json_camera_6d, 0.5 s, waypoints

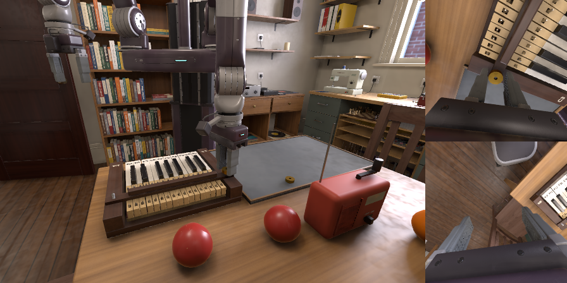R -448 -203 631, -1 93 37, 96 11 -25, 94. L 38 70 535, -1 93 37, -60 -30 74, 32. Base. Camera 341, 1 -93 -36
{"right": {"position": [-0.448, -0.203, 0.631], "rotation": [0.273, -0.351, 0.896, 0.962, 0.109, -0.250], "gripper": 0.094}, "left": {"position": [0.038, 0.070, 0.535], "rotation": [-0.800, 0.219, -0.559, -0.600, -0.303, 0.740], "gripper": 0.032}, "base": [0.000, 0.000, 0.000]}

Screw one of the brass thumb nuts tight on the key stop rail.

{"right": {"position": [-0.448, -0.203, 0.631], "rotation": [0.273, -0.350, 0.896, 0.962, 0.109, -0.251], "gripper": 0.094}, "left": {"position": [0.038, 0.070, 0.535], "rotation": [-0.800, 0.221, -0.557, -0.600, -0.299, 0.742], "gripper": 0.022}, "base": [0.000, 0.000, 0.000]}
